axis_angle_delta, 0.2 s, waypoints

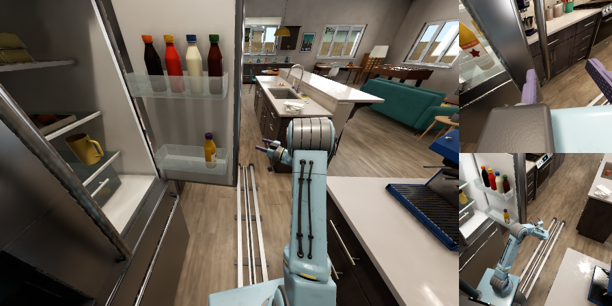R 637 -85 216, 69 73 0, 73 -69 0, 72. Base. Head -10 35. Camera 27 169 632, 81 -14 -57, -17 -98 0

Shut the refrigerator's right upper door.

position: 5.0 1.6 -0.9; rotation: -0.01 -0.03 1.00 17.1
base: 0.0 0.0 0.1
head: -0.3 0.2
